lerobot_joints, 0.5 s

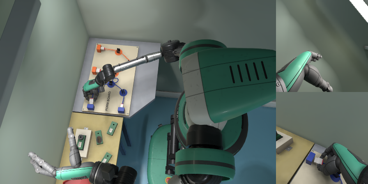R joints 24 35 -34 84 41 -44 31, 548 -180 42, 2 36 -93, 100 -1 2, 8, tips 15 31 124, 16 62 127, 7 45 63, -10 43 55, -22 42 51. L joints 57 36 3 129 42 -85 110, 461 217 702, 65 -76 2, -76 -65 0, 96, tips 15 12 123, 21 -106 124, 4 -106 125, -13 -107 122, -28 -104 102. Torso joints 375. Base. Camera 181 371 1440, 8 -40 -91, -99 -9 -4
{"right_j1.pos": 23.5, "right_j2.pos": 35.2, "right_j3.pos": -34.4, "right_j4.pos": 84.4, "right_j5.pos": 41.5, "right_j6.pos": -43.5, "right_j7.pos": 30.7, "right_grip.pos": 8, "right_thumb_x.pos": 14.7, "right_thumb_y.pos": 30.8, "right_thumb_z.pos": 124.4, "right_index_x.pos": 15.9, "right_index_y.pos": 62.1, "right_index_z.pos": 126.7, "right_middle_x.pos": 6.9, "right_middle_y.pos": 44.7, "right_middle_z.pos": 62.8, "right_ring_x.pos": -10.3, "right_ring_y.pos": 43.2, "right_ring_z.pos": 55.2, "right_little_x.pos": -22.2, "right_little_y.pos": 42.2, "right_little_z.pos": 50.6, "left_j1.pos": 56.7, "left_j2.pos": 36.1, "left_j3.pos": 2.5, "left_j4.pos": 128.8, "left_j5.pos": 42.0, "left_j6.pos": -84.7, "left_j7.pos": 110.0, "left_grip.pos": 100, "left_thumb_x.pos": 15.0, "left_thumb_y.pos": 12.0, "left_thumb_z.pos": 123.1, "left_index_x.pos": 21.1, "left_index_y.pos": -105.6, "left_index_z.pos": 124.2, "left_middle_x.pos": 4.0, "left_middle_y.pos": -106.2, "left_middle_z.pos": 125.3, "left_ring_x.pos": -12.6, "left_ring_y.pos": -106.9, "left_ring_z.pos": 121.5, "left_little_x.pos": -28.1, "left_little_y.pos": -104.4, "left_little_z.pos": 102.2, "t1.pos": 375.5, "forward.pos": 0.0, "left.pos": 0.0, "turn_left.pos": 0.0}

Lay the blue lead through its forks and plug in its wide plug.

{"right_j1.pos": 20.5, "right_j2.pos": 32.5, "right_j3.pos": -32.2, "right_j4.pos": 87.7, "right_j5.pos": 30.0, "right_j6.pos": -46.1, "right_j7.pos": 42.9, "right_grip.pos": 0, "right_thumb_x.pos": 19.2, "right_thumb_y.pos": 60.4, "right_thumb_z.pos": 112.3, "right_index_x.pos": 20.7, "right_index_y.pos": 31.8, "right_index_z.pos": 113.5, "right_middle_x.pos": 6.8, "right_middle_y.pos": 44.7, "right_middle_z.pos": 62.9, "right_ring_x.pos": -10.6, "right_ring_y.pos": 43.7, "right_ring_z.pos": 55.7, "right_little_x.pos": -21.8, "right_little_y.pos": 42.2, "right_little_z.pos": 50.7, "left_j1.pos": 56.6, "left_j2.pos": 36.1, "left_j3.pos": 2.6, "left_j4.pos": 128.7, "left_j5.pos": 42.0, "left_j6.pos": -84.7, "left_j7.pos": 110.0, "left_grip.pos": 100, "left_thumb_x.pos": 15.0, "left_thumb_y.pos": 12.0, "left_thumb_z.pos": 123.1, "left_index_x.pos": 21.1, "left_index_y.pos": -105.6, "left_index_z.pos": 124.2, "left_middle_x.pos": 4.0, "left_middle_y.pos": -106.2, "left_middle_z.pos": 125.3, "left_ring_x.pos": -12.6, "left_ring_y.pos": -106.9, "left_ring_z.pos": 121.5, "left_little_x.pos": -28.1, "left_little_y.pos": -104.4, "left_little_z.pos": 102.2, "t1.pos": 375.5, "forward.pos": 0.0, "left.pos": 0.0, "turn_left.pos": 0.0}
